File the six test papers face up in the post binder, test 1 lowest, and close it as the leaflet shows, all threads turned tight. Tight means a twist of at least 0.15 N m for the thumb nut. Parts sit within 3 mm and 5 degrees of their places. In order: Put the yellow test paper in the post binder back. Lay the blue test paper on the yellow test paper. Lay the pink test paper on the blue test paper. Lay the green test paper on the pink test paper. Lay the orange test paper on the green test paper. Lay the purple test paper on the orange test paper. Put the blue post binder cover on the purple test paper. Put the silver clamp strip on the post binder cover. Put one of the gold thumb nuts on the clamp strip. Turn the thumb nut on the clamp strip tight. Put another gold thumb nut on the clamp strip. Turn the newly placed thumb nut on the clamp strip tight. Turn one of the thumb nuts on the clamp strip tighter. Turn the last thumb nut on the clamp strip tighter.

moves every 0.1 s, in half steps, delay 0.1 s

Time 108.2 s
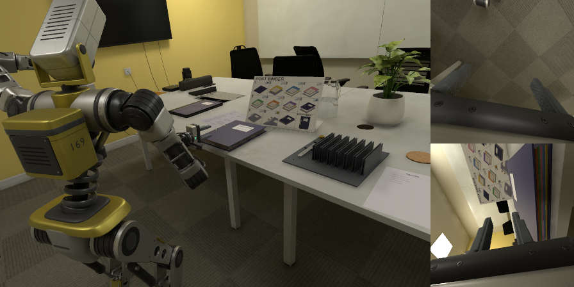C524 R486607546571507570494600495036e473609441 L349570532500600500405500531110e293504489

R500466500
hold
hold
R500500500
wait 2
R505502498500500504500e511494500
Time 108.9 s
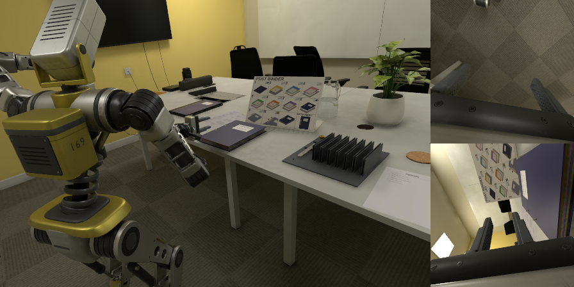C524 R486601546571507570495600495036e474609442 L349570532500600500405500531110e293504489

R512504497502500510500e520492500
R519504497506500516500e525492498
R524506495506500520500e528490495
R527506493506500525500e536486492
R529506489508500530500e542482490
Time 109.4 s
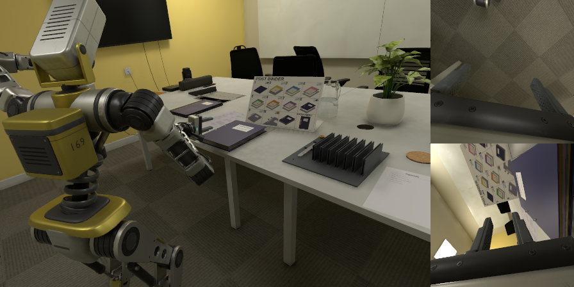C524 R490602545570514570481598499036e481606441 L349570532500600500405500531110e293504489

R532508488509500535500e547478488
R533508484510502537500e552474486
R532506482508504541500e555468485
R528506475506504544500e556464481
R526506470506506546500e559458476
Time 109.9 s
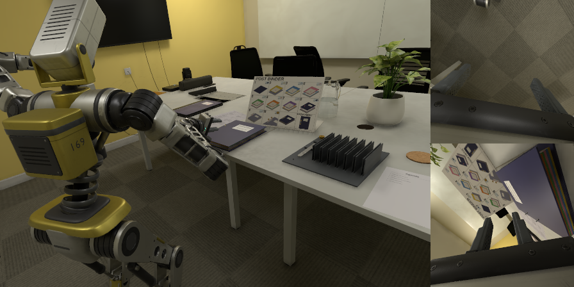C524 R499604540563532571448585508036e495598436 L349570532500600500405500531110e293504489

R523506464504508550500e558454473
R517504457501510551500e557448471
R511502450499512550500e556444468
R506504443495514550500e553440465
R503502435492516551500e548438462
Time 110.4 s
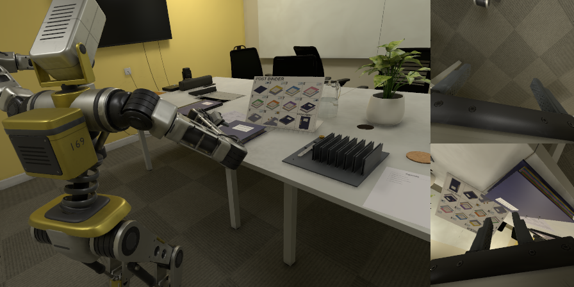C524 R504605528549557566416552517036e511584428 L349570532500600500405500531110e293504489

R496502426490520548500e542436460
R489500421486524546500e538434460
R486500415482526545500e531432459
R484498409481526542500e524434456
R480496408478528539500e520438456
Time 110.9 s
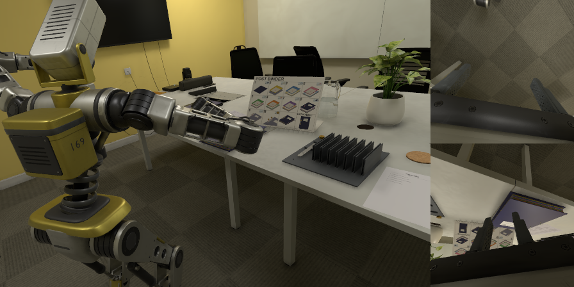C524 R501605507531581549407515533036e521565416 L349570532500600500405500531110e293504489

R476494406478530534500e514440458
R474494407478530530500e509442460
R473492409477528527500
R475490414476528524500
R476492421478526521500
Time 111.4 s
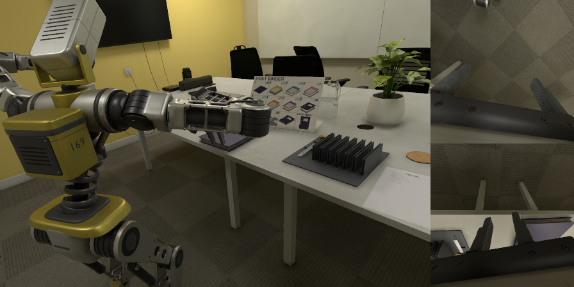C524 R495602481515596525418498557036e523550404 L349570532500600500405500531110e293504489

R476492430479522517500
R477490439481520513500
R481490450484518511500
R484492462488514508500
R490496474490510507500
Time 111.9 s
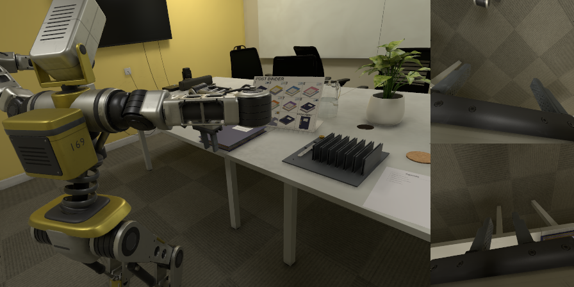C524 R489600464505600506432499573036e522542398 L349570532500600500405500531110e293504489

R494498484
hold
hold
hold
hold
hold
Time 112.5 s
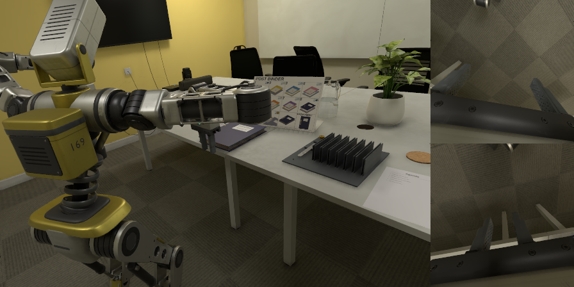C524 R487599461503600503434500575036e521541397 L349570532500600500405500531110e293504489

B500500492
B500500477
R501500498 L502500501 B500500460
R501500498500502500500 B500500447
R501500498 B500500439
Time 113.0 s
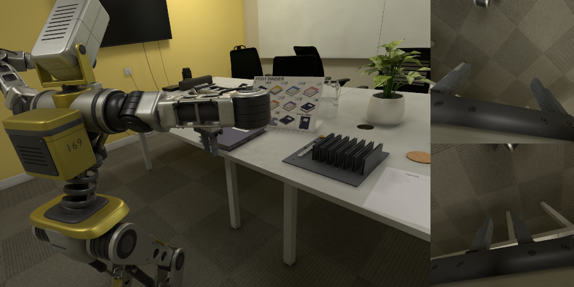C524 R491599450504600502443500582036e518541383 L362570537500600500409500541110e301504500

B500500435
L503500499 B500500436
B500500443
L500500500 B500500454
L497500501 B500500469
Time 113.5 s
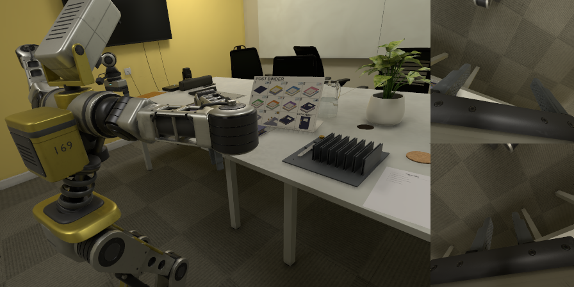C524 R495599428504600502463500593036e506540356 L389570540500600500420500561110e321504519

B500500486
R499500502 L497500501 B504500497
B514500501
B525500501
B536500500
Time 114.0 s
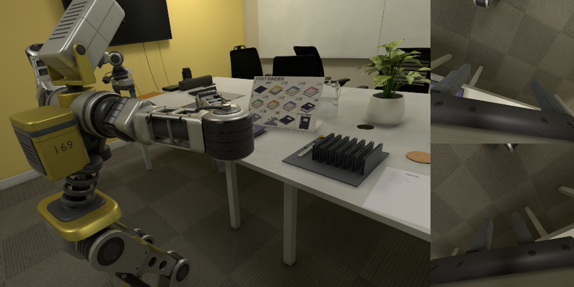C524 R498599429504600502465500594036e508541358 L394570545500600500422500562110e326504525

B546500499
B553500499
B559500499
B563500500
B565500500
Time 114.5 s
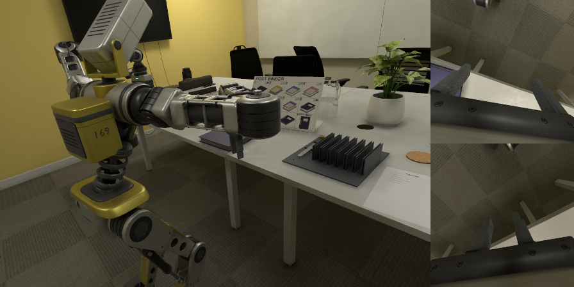C524 R517599453504600501465500594036e526541381 L413570568500600500422500563110e345504548

B564500499
B562500499
B558500500
B553500500
B545500500
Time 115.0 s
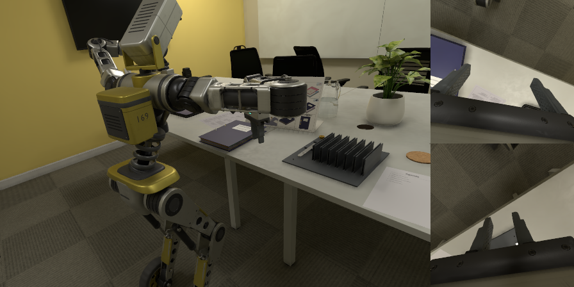C524 R538599479504600501466500594036e547541407 L435570595500600500422500563110e366504574

B536500500
B525500500
B514500499
B505500502
B500500513
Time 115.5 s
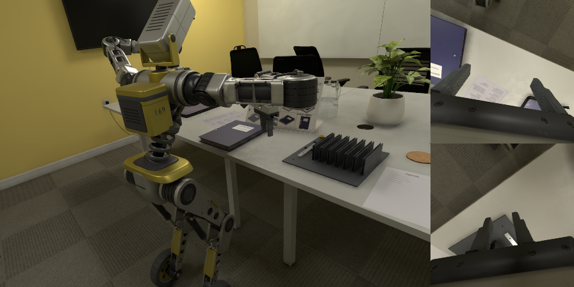C524 R546599488504600501465500594036e555541417 L442570604500600500422500563110e374504584

B499500529
R499500502500498500500 L497500501 B500500545
R501500503 B500500557
R501500503 L498500499 B500500564
B501500565
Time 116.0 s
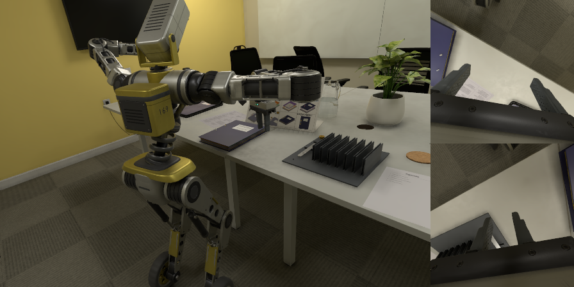C524 R544599506503600502449500586036e565541437 L421570601500600500412500548110e357504570

B501500561
B500500553
B500500541
B500500525
R501500498 L502500501
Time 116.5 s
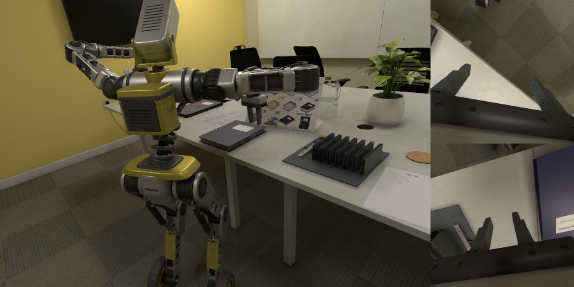C524 R538599524503600503434500575036e572541460 L400570596500600500405500531110e343505553

L502500501
L502500501
hold
hold
R533502491500500500496
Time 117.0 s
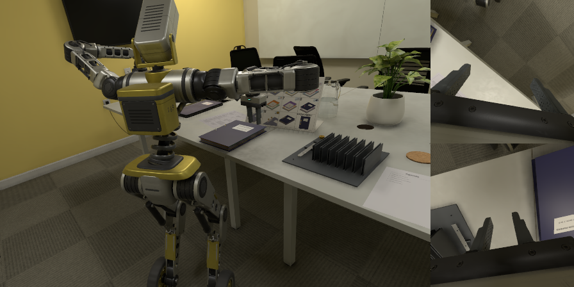C524 R538599524503600503434500575036e572541460 L401570596500600500405500531110e344504553

R565506481
R584506474
R594508472
R599510470
R599512470
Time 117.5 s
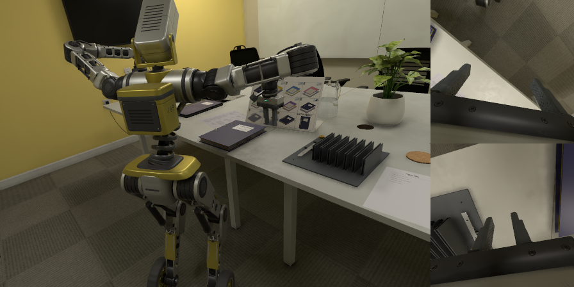C524 R561601517503600503434500575032e565524447 L401570596500600500405500531110e344504553

R598514472500500500500
R598516472
R596518471498502499500
R594522472
R573530478
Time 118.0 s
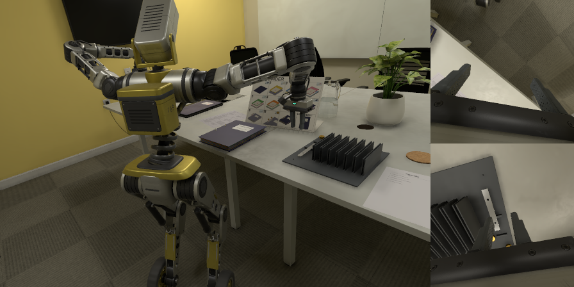C524 R588606509502600502435500576032e564522446 L401570596500600500405500531110e344504553

R549534484
R525524494
R508508497
hold
hold
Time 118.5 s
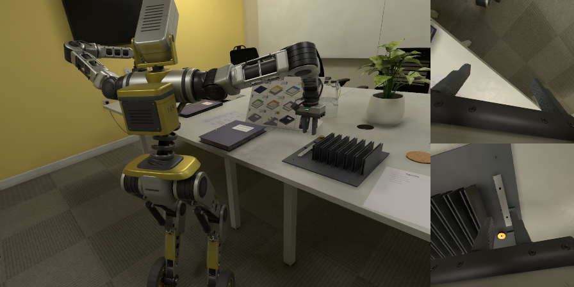C524 R595611507503600502435500576032e565524448 L401570596500600500405500531110e344504553

R499526508500498500500
R499552513
R499572508
R499578502
R500568500
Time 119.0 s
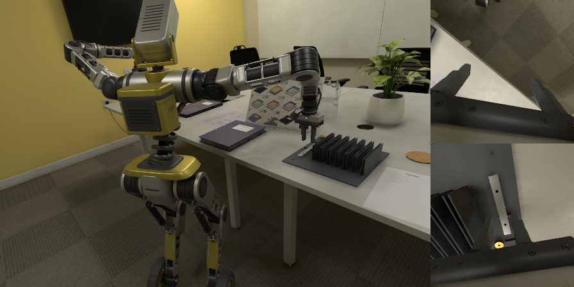C524 R594625509502600502434500575032e569531452 L401570596500600500405500531110e344504553

R500550500500500500500
R500526500
hold
hold
hold
R501498498
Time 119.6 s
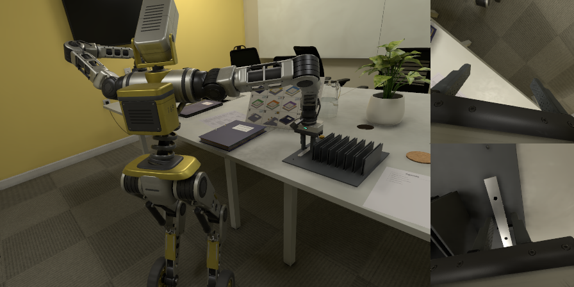C524 R595632509502600502434500575032e570535454 L401570596500600500405500531110e344504553

R503500497500500500468
R501500498
R500500500
hold
R500494500
R500466500
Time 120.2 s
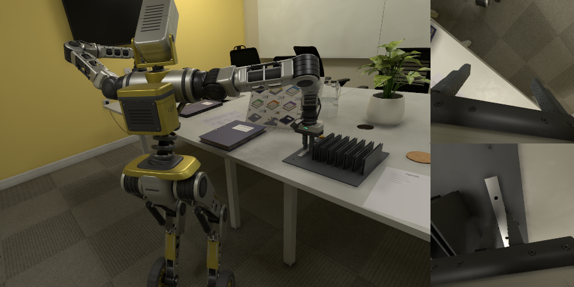C524 R595632508502600502434500575017e570534454 L401570596500600500405500531110e344504553

R500432500
R497410503e482464472
R489406510e483472475
R466432533
R439466554
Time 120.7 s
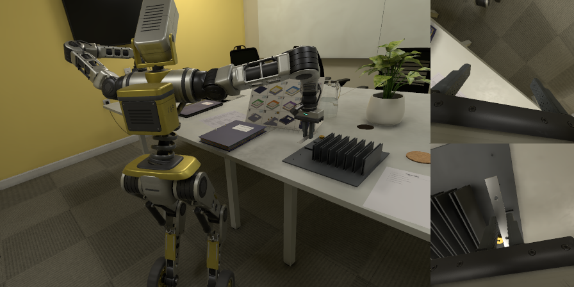C524 R593612510503600502434500575017e566527449 L401570596500600500405500531110e344504553

R426490568499498502500
R422500571
R422504572
R422506572
R422506572500498500500
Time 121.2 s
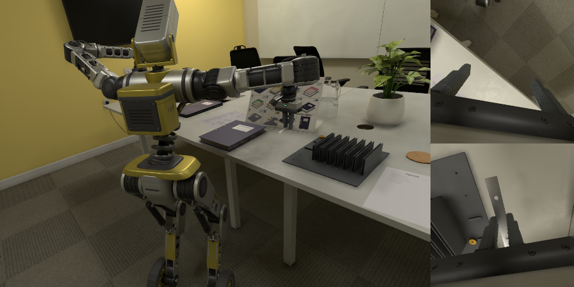C524 R572610529502600502434500575017e572541459 L401570596500600500405500531110e344504553

R420504572
R420504572
R420504572499498502500
R422504571e489564594
R422506571
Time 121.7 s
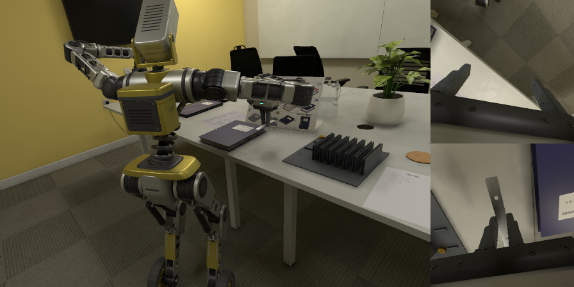C524 R550611548501600501432500574017e572563483 L401570596500600500405500531110e344504553

R421504570
R421504570502498501500
R422504572
R420504572e458514595
R421504570500498500500e457498590
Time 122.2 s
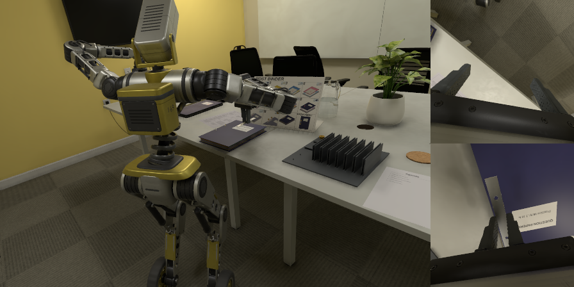C524 R528613568501600501432500573017e562573509 L401570596500600500405500531110e344504553

R422504571e450496587
R422504571
R422506571
R424510567501498503500
R432520559
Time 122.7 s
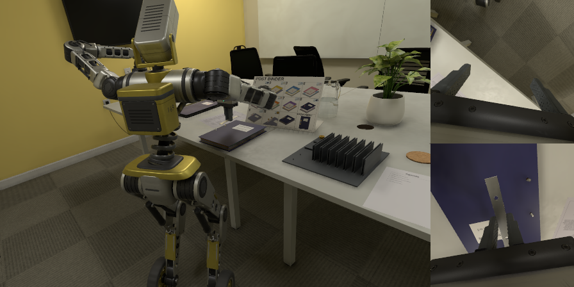C524 R507614587501600500431500573017e545573531 L401570596500600500405500531110e344504553

R455534541
R480544520
R495532506
R499512502
hold
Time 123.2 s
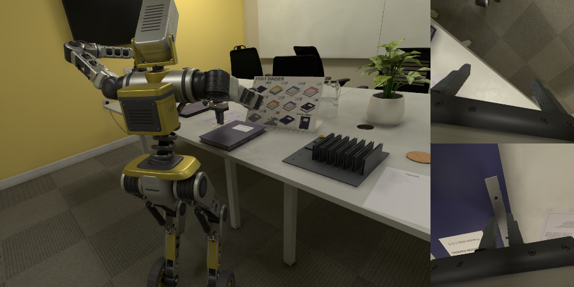C524 R498622595500600501431499572017e538575535 L401570596500600500405500531110e344504553

R501500498
R501500498
R500506496498500499500
R501514494
R501516494
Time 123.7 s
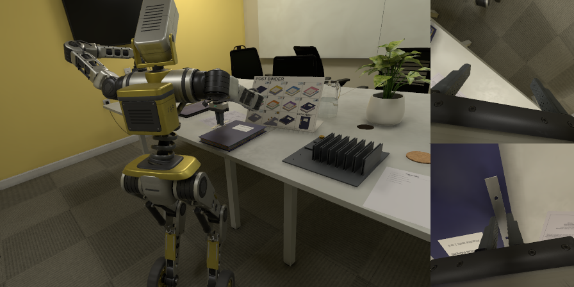C524 R498624594500600500431500572017e538576535 L401570596500600500405500531110e344504553

R502514496
R500514500
R500516500
hold
R499504497
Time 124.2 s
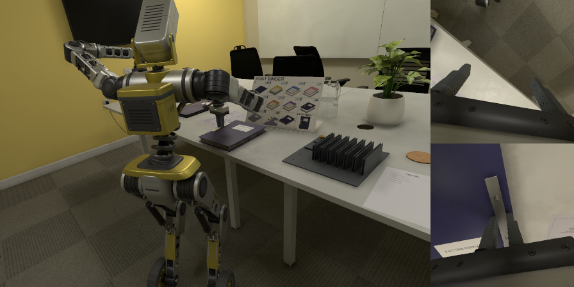C524 R498627594500600500431500572017e538578534 L401570596500600500405500531110e344504553

hold
hold
R499502497497500501515
hold
hold
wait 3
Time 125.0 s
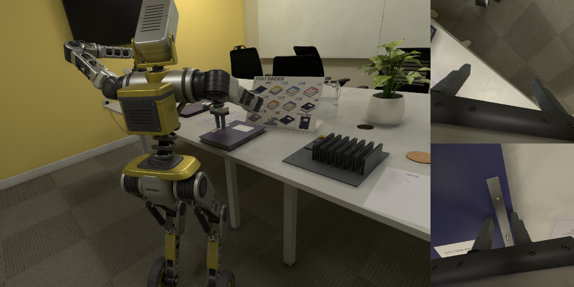C524 R498628594500600499431500572032e538578534 L401570596500600500405500531110e344504553

R502466501
R506434496500502500508
R531434479502512501500
R560454459500522500500e558484463
R578474447500528500500e568488445
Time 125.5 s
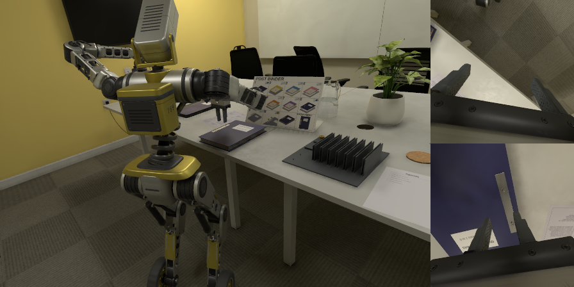C524 R505615589500600500437500578040e545574531 L401570596500600500405500531110e344504553

R584488444500530500500e573482434
R586496440498530499500e569480428
R586496440498530499500e560484424
R586498440499532502500
R586496440499532502500
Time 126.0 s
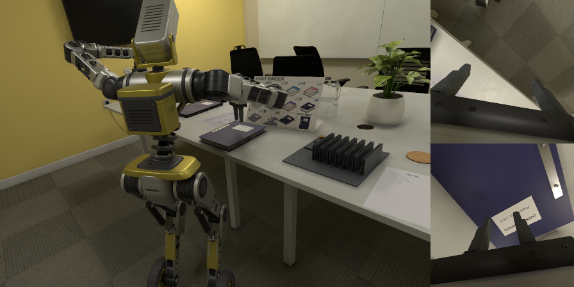C524 R529613573500600500463500593040e563570510 L401570596500600500405500531110e344505553

R586496440498532499500
R586496440498530499500
R586496440500530500500
R588496441500532500500
R585496442500532500500
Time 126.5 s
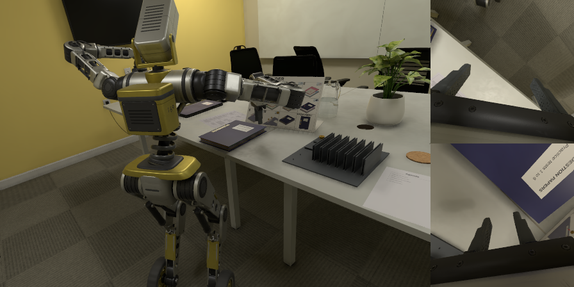C524 R553612556500600500492500600040e572563487 L401570596500600500405500531110e344504553

R585496442500530500500
R586496440500530500500
R588496441500532500500
R588496441498532499500
R586496440498530499500
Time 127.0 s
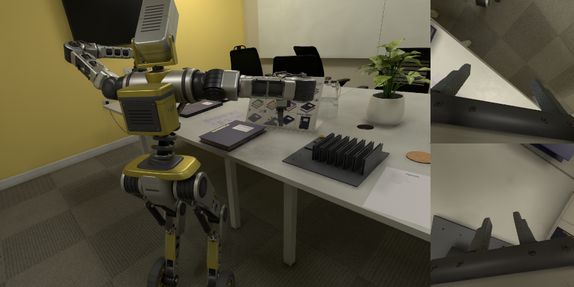C524 R577611540500600500522500598040e574550468 L401570596500600500405500531110e344504553

R586496440500530500500
R586496440500532500500
R587496443500532500500
R588496445500530500500
R592496451500532500500
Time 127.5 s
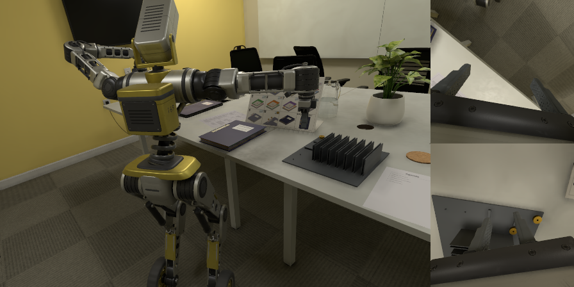C524 R601609524499600500550500587040e572541459 L401570596500600500405500531110e344504553

R591500462499532497500
R575518483499526497500
R554538502500518500500
R530550507500510500500
R509552504
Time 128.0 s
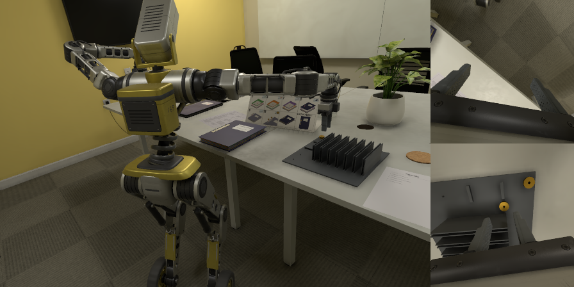C524 R619616520499600500567500574040e573548465 L401570596500600500405500531110e344504553

R500534500
hold
hold
hold
R500516500
R500534500
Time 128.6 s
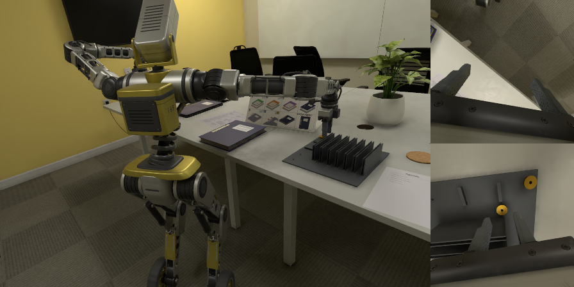C524 R619620519500600500567500574040e573550466 L401570596500600500405500531110e344504553

R500544500
R500544500
R498538499
R500528500
R500516500
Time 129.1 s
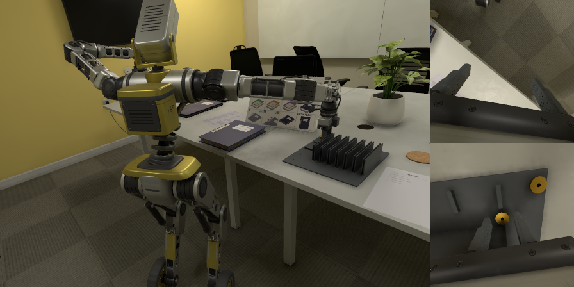C524 R619631519500600500567500574040e573555468 L401570596500600500405500531110e344504553

hold
hold
hold
R500498500500500500460
hold
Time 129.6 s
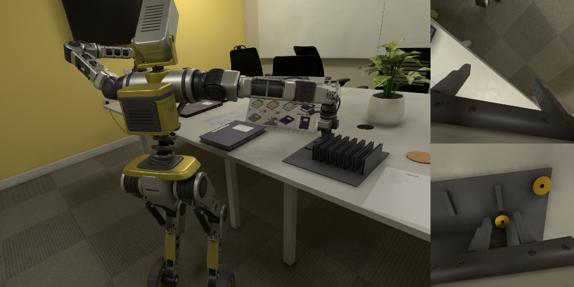C524 R619633519500600500567500574024e573555468 L401570596500600500405500531110e344504553

R500500500
hold
R500494500
R500466500
R500432500
R499410502
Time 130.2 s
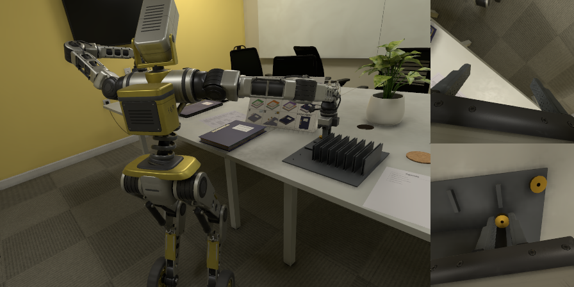C524 R619625519500600500567500574023e573551466 L401570596500600500405500531110e344504553

R496404500500496500500
R478428495500480500500
R461458494499464502500
R445484502497448501500
R434496514500436500500
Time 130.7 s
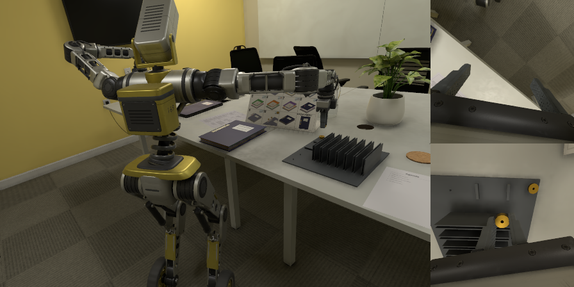C524 R611609519500600500546500589023e572542459 L401570596500600500405500531110e344504553

R429500525500430500500
R426500533499428502500
R426502539499426502500
R426502544500426500500
R428502544502426501500
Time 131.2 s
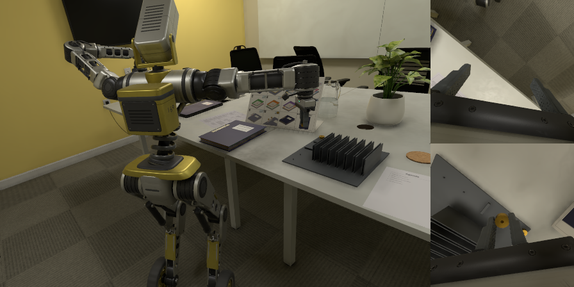C524 R591609528501600500478500598023e572542460 L401570596500600500405500531110e344504553

R428500544502426501500
R428500544500426500500
R426500544500428500500
R426502544500428500500e505534542
R428502544500426500500
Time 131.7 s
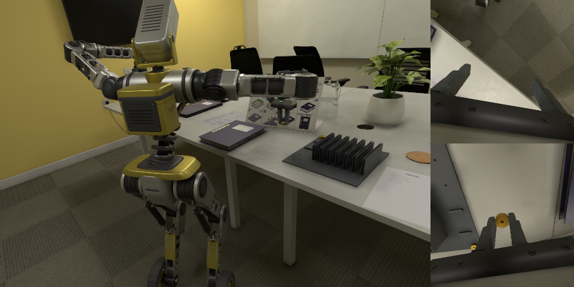C524 R570609540500600501420500559023e574551468 L401570596500600500405500531110e344504553

R428500544500426500500
R426502544500426500500
R426500544500426500500
R426500544500428500500
R428500544500428500500
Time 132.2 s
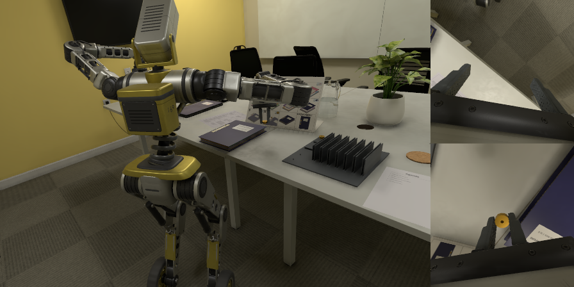C524 R550610552500600501400500492023e572562484 L401570596500600500405500531110e344504553

R427502542500426500500
R427502542500426500500
R428500544500426500500
R428500544500426500500
R426502544500426500500
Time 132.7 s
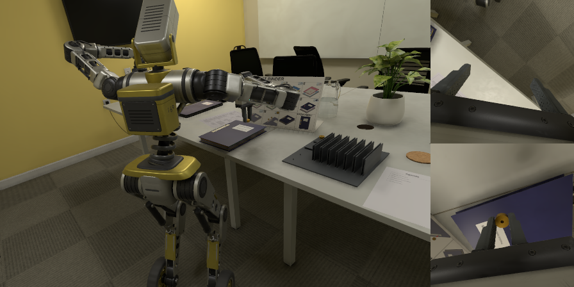C524 R530610564499600500430500429023e566569504 L401570596500600500405500531110e344504553

R427502542500426500500
R427500542500428500500
R428500544500428500500
R428500544502426501500
R427500542502426501500e458488560
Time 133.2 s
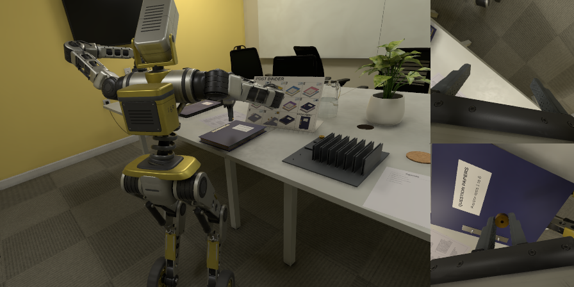C524 R509610576499600499493499400023e555570523 L401570596500600500405500531110e344504553

R429500541500428500500
R435502539500434500500
R443506534502442501500
R458514525502456501500
R472522518500470500500
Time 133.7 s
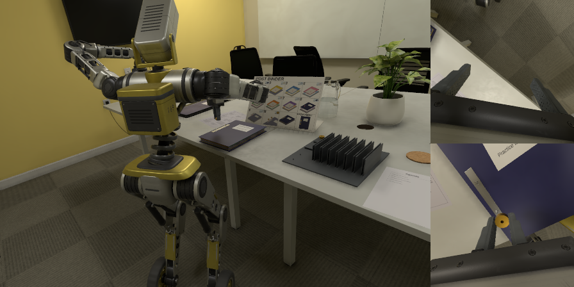C524 R493612586499600499549500413023e543568536 L401570596500600500405500531110e344504553

R485518509500486500500
hold
R500500500502500501500
hold
R500502500
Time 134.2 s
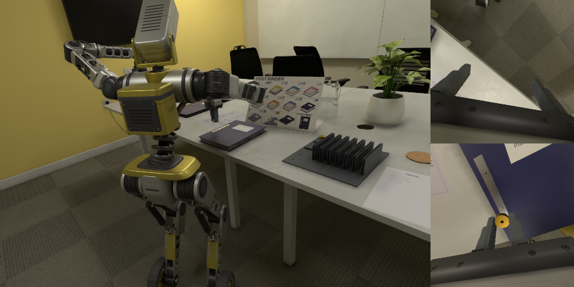C524 R491614587499600500555500416023e542569536 L401570596500600500405500531110e344504553

R500520500
R501540503
R501542503
R500534500
R498524499
